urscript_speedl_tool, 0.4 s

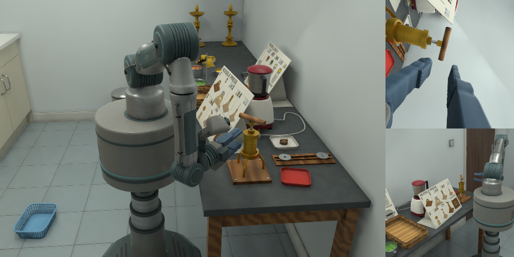R 145 581 1108, 67 -14 73, -8 -99 -12, 34. Base. Camera 825, 0 45 89, 100 1 0

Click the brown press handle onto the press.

halt
